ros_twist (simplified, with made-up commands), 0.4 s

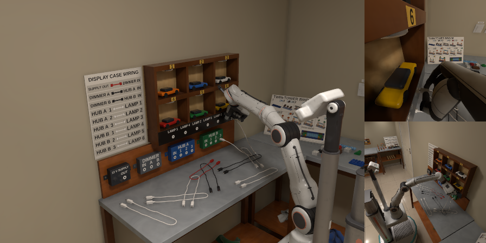R 758 -296 227, 54 -3 -84, -9 -100 -3, 0, tips 21 54 153, 26 81 157, 9 64 89, -15 62 79, -32 60 72. Base. Camera -475 1135 835, 72 -62 -31, -66 -75 -4

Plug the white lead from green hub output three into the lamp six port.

twist: {linear: {x: 0.002, y: 0.002, z: 0.005}, angular: {x: 0.00, y: 0.00, z: 0.00}}
gripper: {position: 0.000}
thumb: {thumb_x: 0.000, thumb_y: 0.000, thumb_z: 0.000}
index: {index_x: 0.000, index_y: 0.000, index_z: 0.000}
middle: {middle_x: 0.000, middle_y: 0.000, middle_z: 0.000}
ring: {ring_x: 0.000, ring_y: 0.000, ring_z: 0.000}
little: {little_x: 0.000, little_y: 0.000, little_z: 0.000}
cmd_vel: {linear: {x: 0.000, y: 0.000}, angular: {z: 0.000}}
